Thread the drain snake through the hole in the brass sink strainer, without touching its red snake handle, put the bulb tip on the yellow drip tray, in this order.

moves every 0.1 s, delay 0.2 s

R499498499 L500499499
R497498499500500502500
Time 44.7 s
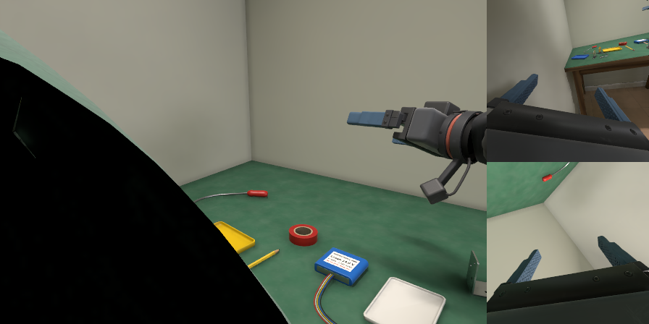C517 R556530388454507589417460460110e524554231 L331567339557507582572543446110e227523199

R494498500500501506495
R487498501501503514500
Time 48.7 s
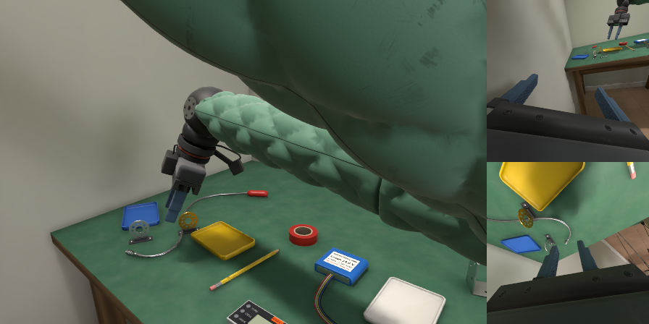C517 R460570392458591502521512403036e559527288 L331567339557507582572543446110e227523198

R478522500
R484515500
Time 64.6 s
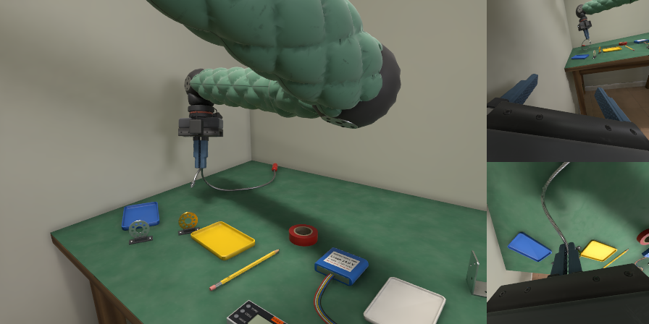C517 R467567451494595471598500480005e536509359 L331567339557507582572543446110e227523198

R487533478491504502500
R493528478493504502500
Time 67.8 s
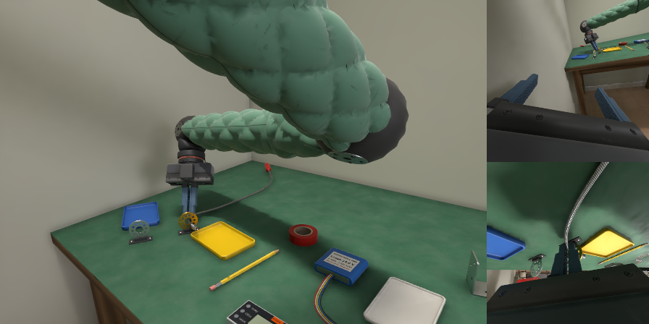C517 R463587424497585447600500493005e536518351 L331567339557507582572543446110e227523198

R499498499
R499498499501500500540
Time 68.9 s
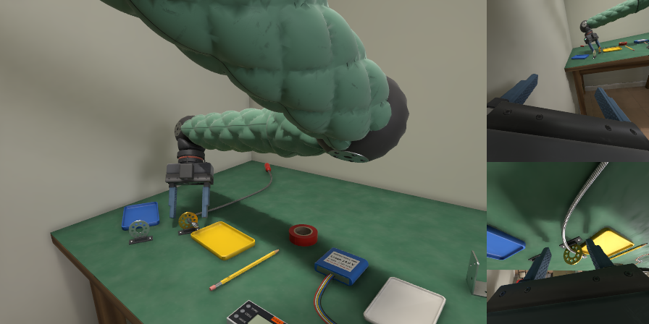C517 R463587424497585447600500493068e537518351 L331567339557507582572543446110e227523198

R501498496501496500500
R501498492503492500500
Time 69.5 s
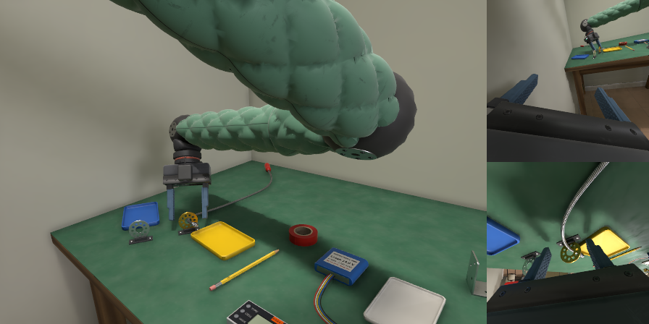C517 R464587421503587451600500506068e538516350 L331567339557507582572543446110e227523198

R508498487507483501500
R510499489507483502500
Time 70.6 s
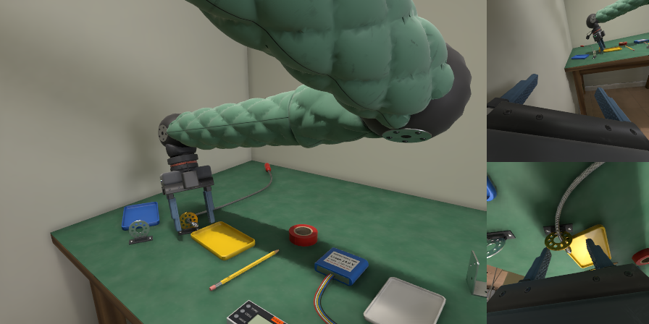C517 R469587413515593468591500542068e548510343 L331567339557507582572543446110e227523198

R499499499500500500461
hold
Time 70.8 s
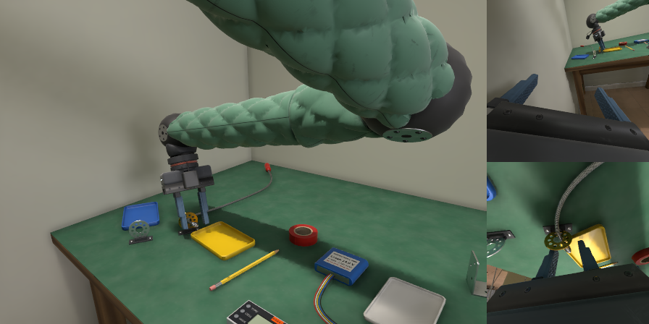C517 R469587413515593468591500542029e548509343 L331567339557507582572543446110e227523198

hold
hold
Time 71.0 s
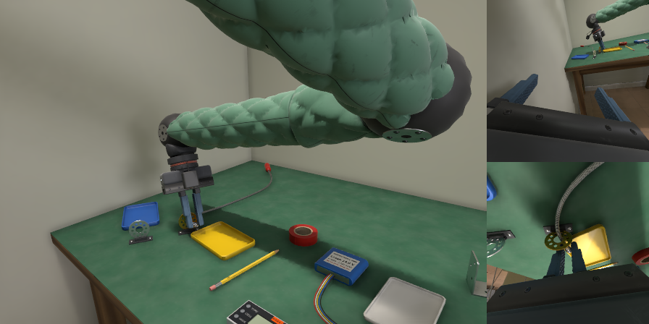C517 R469587413515593468591500542012e548510343 L331567339557507582572543446110e227523198

hold
hold
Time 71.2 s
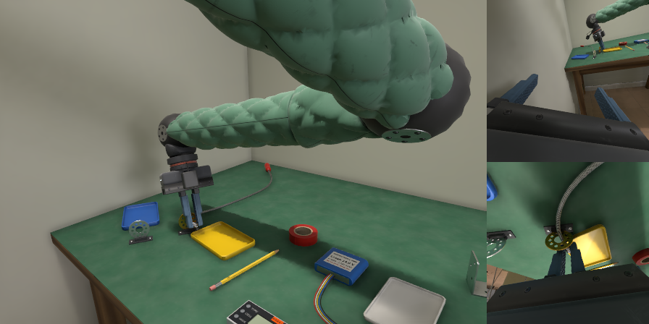C517 R469587413515593468591500542011e548510343 L331567339557507582572543446110e227523198

R502499498501495500500
R504499497501490500500
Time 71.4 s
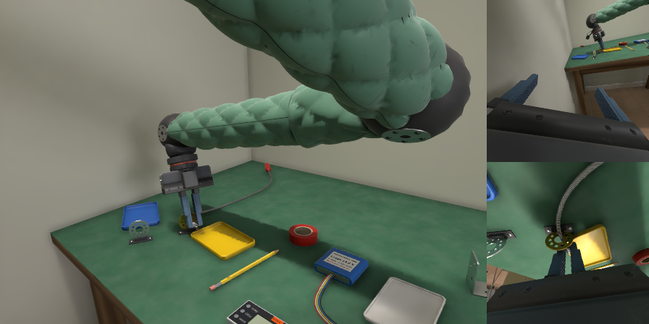C517 R469587413515593468591500542011e548510343 L331567339557507582572543446110e227523198

R505499496501486501500
R505499495501483501500
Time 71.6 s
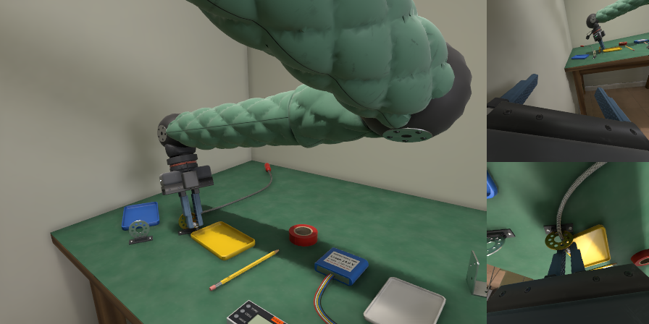C517 R469587413516594469589500546011e548509343 L331567339557507582572543446110e227523198

R506499494502481501500
R506498494502481501500
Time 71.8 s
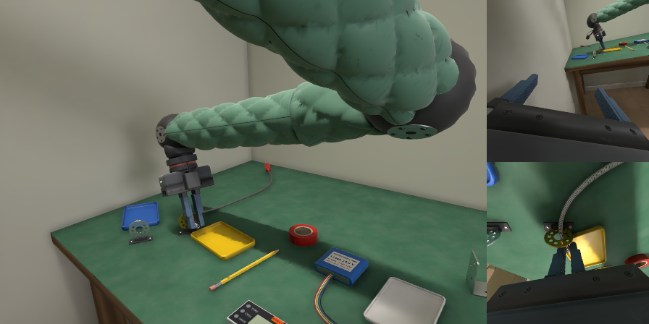C517 R470587412518594471583501555011e549508343 L331567339557507582572543446110e227523198

R506498495502481501500
R506498495501481502500
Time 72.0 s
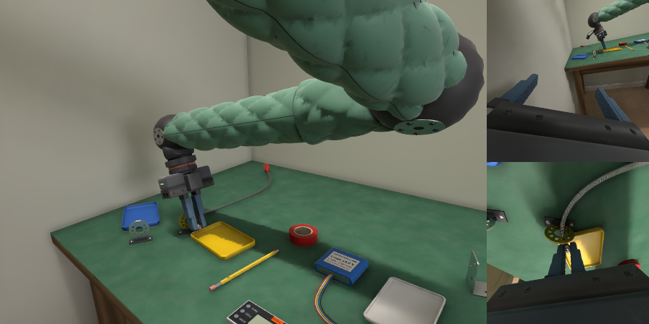C517 R472587411522594475575500566011e550507342 L331567339557507582572543446110e227523198

R506499496501481502500
R507499495501481502500
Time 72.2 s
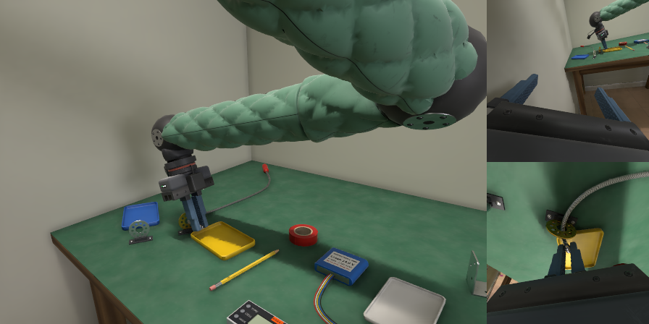C517 R473587410524595480565500576011e552505341 L331567338557507582572543446110e227523198

R506499495501481502500
R507498496501481501500
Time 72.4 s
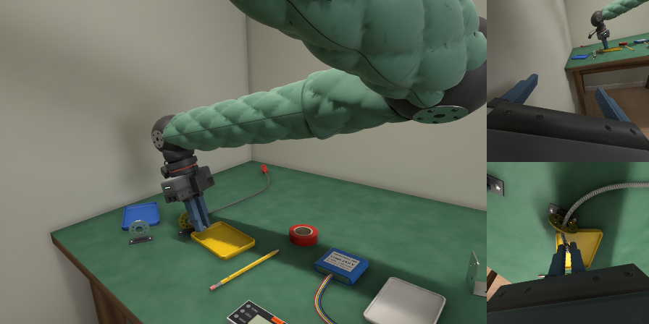C517 R474587409525595483554500584011e554504340 L331567339557507582572543446110e227523198

R507498497501481502500
R507499497501481502500
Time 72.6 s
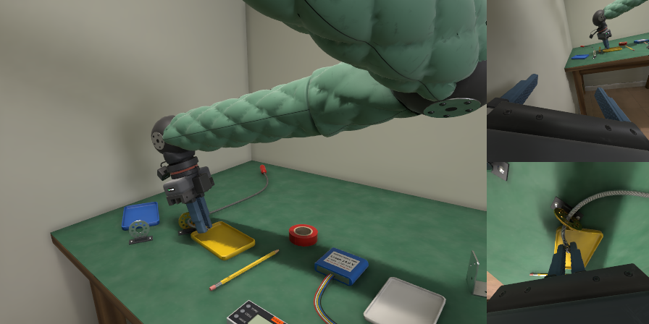C517 R476587409526596487542501591011e555502339 L331567339557507582572543446110e227523198

R508499496501481502500
R507499496501481502500
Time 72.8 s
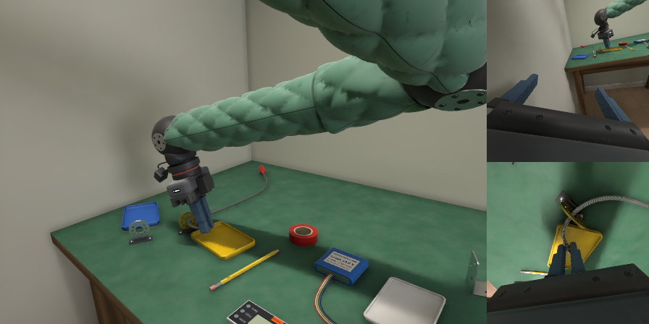C517 R477587408526596492530500595011e557500338 L331567339557507582572543446110e227523198

R508499497500481502500
R508499497500481502500
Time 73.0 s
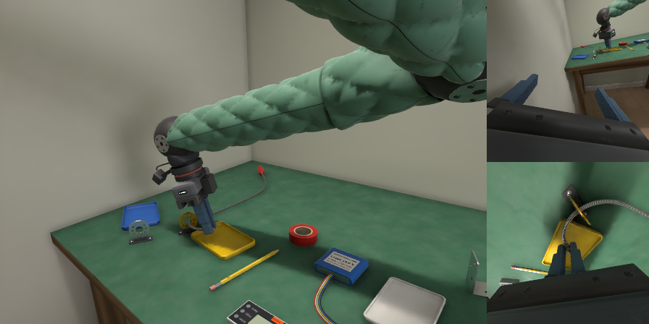C517 R479588408526597496516500599011e559497336 L331567339557507582572543446110e227523198

R508498497500481502500
R508498498500481502500e507487495
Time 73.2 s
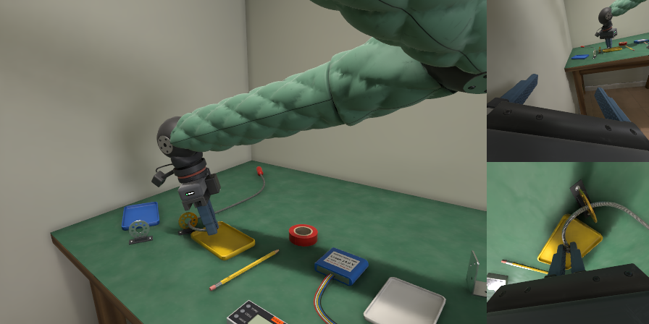C517 R481588407525597499503500600011e561495334 L331567339557507582572543446110e227523198

R509498498500481502500e507486495
R508499498500481502500
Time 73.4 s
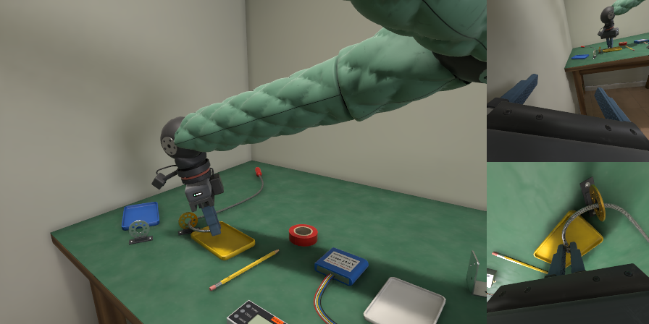C517 R482588407523597502489500599011e563493333 L331567339557507582572543446110e227523198

R507499498500484502500
R505498499500487501500
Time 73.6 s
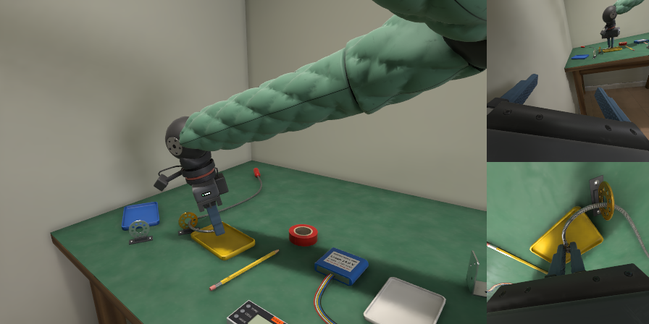C517 R484588407521598505476500597011e564489331 L331567339557507582572543446110e227523198

R503498499
R501499498500498500500
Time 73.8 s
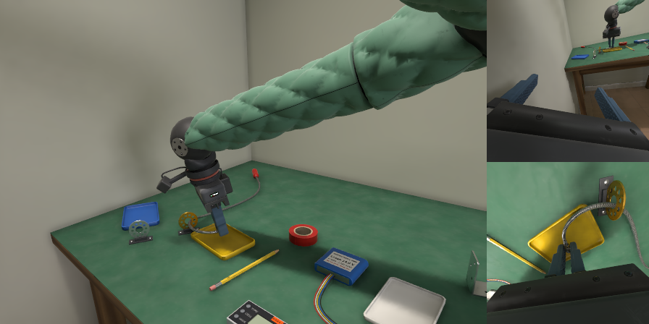C517 R485588406519598507465500594011e566487330 L331567339557507582572543446110e227523198

hold
R499498499
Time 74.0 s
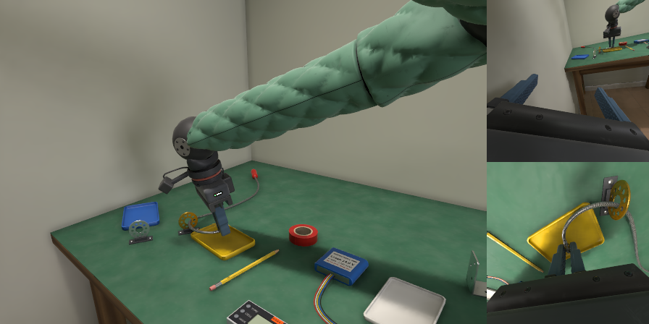C517 R486588406519598508462500592011e567486329 L331567339557507582572543446110e227523198

hold
hold
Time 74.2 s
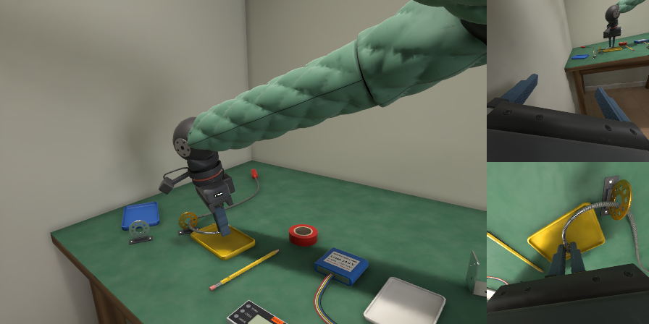C517 R486588406519598508462500592011e567486329 L331567339557507582572543446110e227523198

hold
hold
R499498499
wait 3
R499503499
R499507499
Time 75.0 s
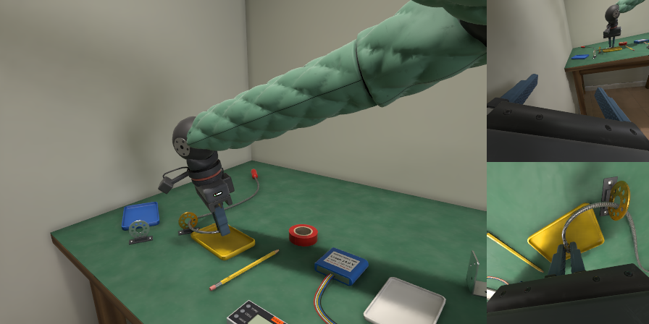C517 R486588406519598508462500592011e567486329 L331567339557507582572543446110e227523198

R500509499
R500507499500500500511
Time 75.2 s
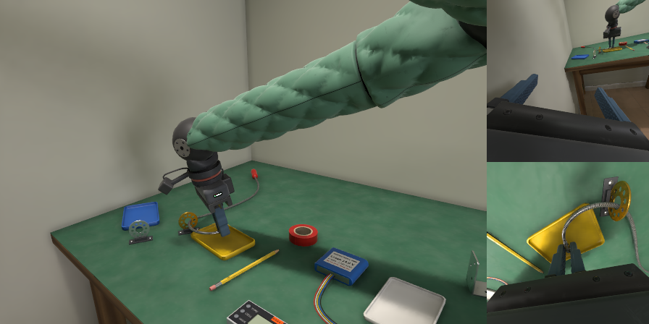C517 R486589406519598508462500592011e566486329 L331567339557507582572543446110e227523198

hold
R500500499
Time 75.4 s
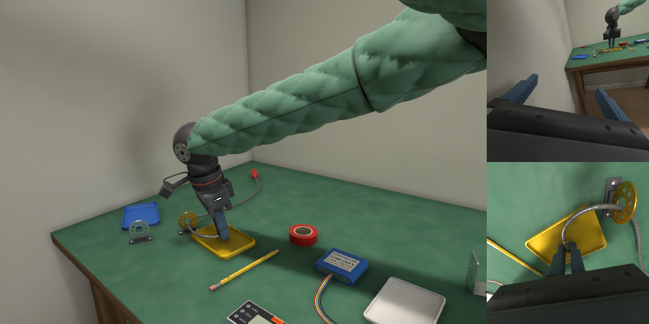C517 R486591406519598508462500592011e566487329 L331567339557507582572543446110e227523198

hold
hold
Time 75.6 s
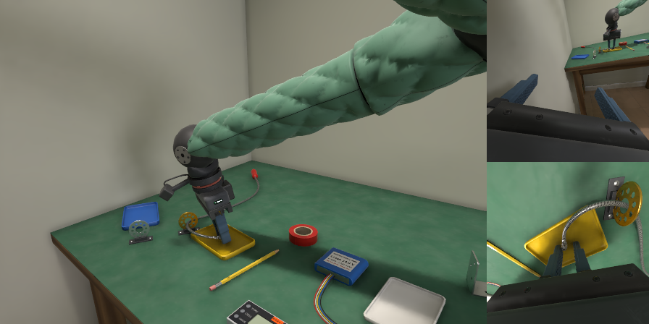C517 R486592406519598508462500592022e566488330 L331567339557507582572543446110e227523198

hold
R499493499
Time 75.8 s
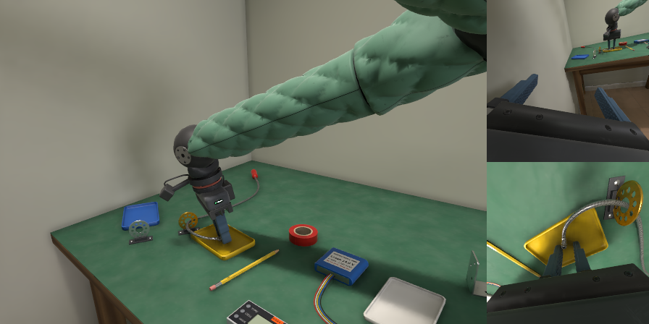C517 R486592406519598508462500592022e566488329 L331567339557507582572543446110e227523198

R499486499
R499475499501500500500
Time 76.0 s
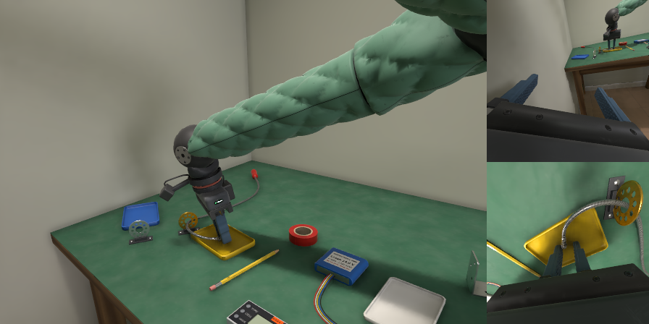C517 R486592406519598508462500592022e566488330 L331567339557507582572543446110e227523198

R499465498503499500509
R498458496507498501500
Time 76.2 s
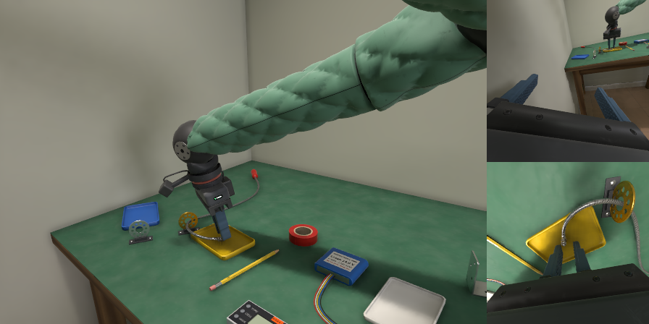C517 R486588406519598508462500592022e566487329 L331567339557507582572543446110e227523198

R497455493512497502518
R496454492516497502500
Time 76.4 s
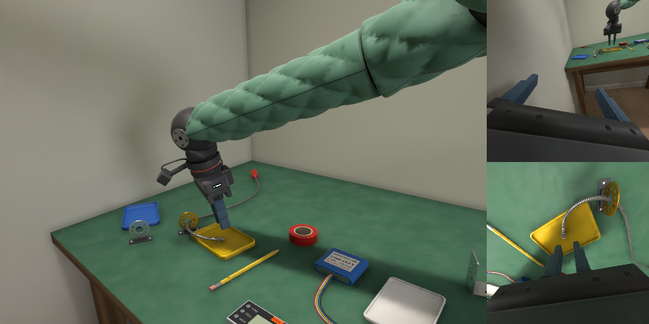C517 R486581406519598511461497592023e568484328 L331567339557507582572543446110e227523198

R495457492517497502508
R495459493516497502500
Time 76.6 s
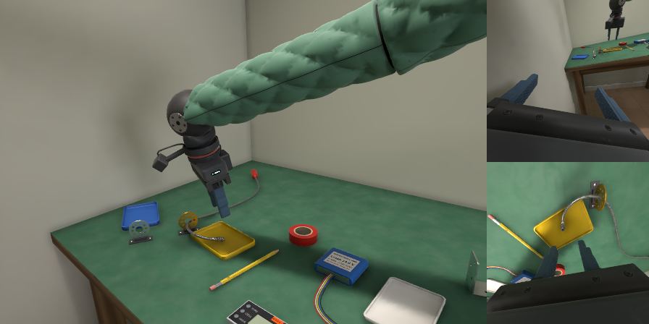C517 R485572405517596520459488590040e571477325 L331567339557507582572543446110e227523198

R496464493514497502500
R497473495510498502500
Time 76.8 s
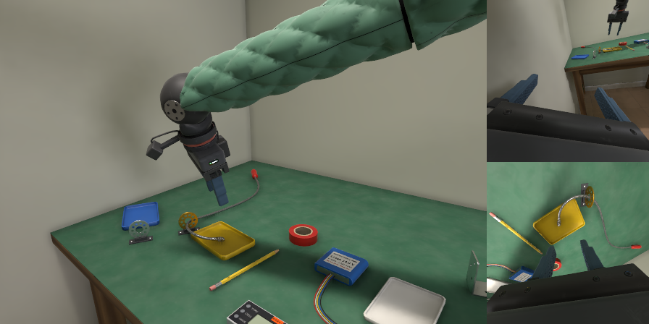C517 R484563403515593533457476587048e574471320 L331566338557507582572543446110e227523198

R498482497507498501500
R499491499
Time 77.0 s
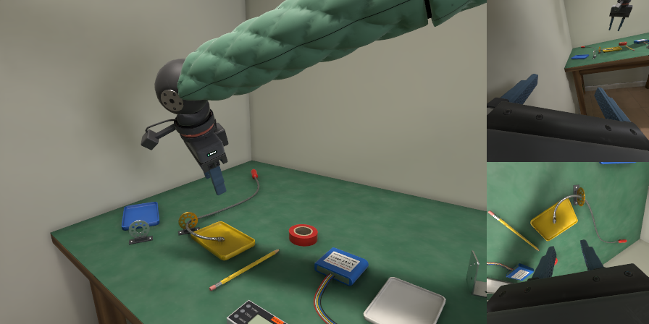C517 R484556402513590541456468584048e576465317 L331567338557507582572543446110e227523198

R499496499501500500503
hold
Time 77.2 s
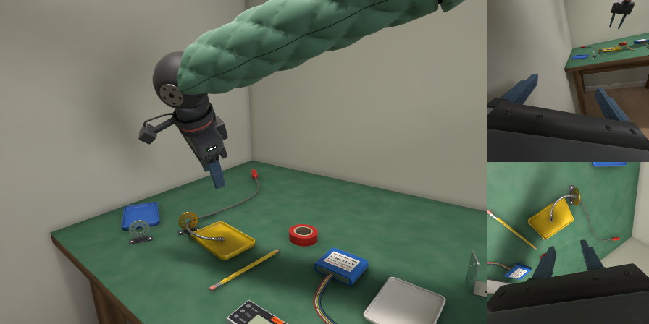C517 R483554402512588545455464582048e577462315 L331567339557507582572543446110e227523199

hold
hold
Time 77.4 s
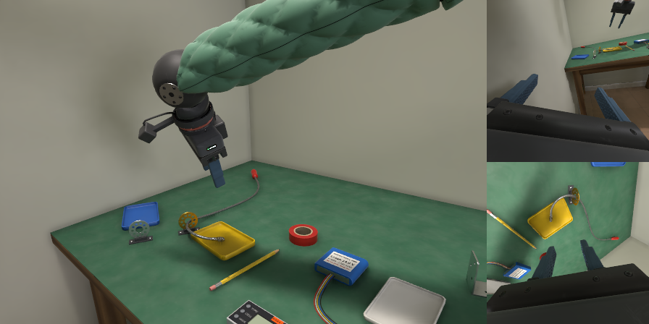C517 R483553402512588545455464582051e577462315 L331567339557507582572543446110e227523199

hold
hold
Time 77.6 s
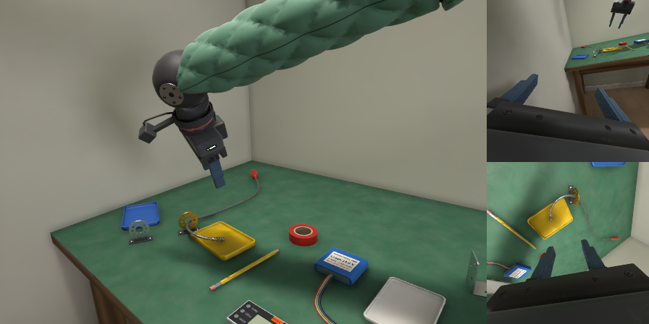C517 R483553402512588545456464582051e577462314 L331567339557507582572543446110e227523199

hold
hold
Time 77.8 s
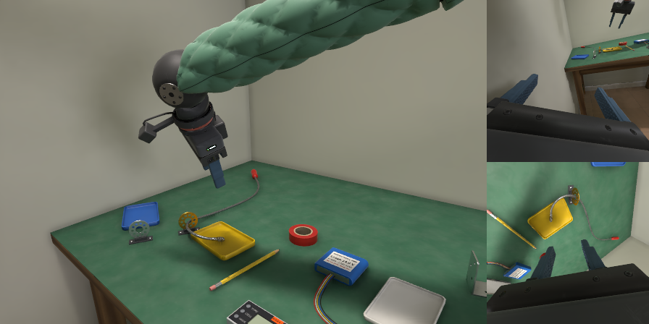C517 R483553402512588545456464582051e577462314 L331567339557507582572543446110e227523199

hold
hold
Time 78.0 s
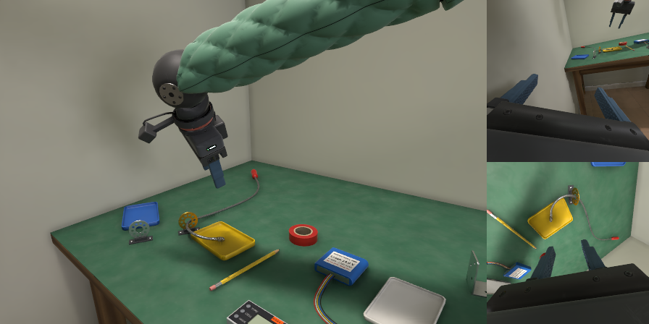C517 R483553402512588545456464582051e577462314 L331567339557507582572543446110e227523198

hold
hold
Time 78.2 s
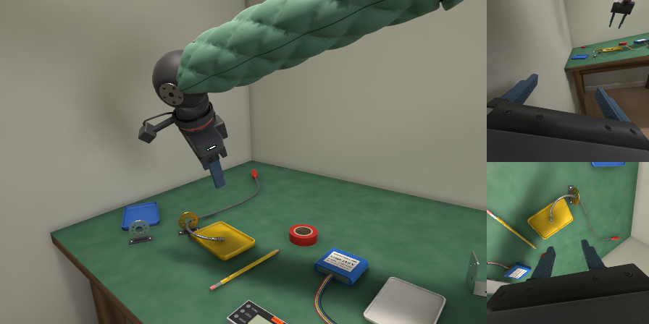C517 R483553402512588545456464582051e577462314 L331567339557507582572543446110e227523198

done
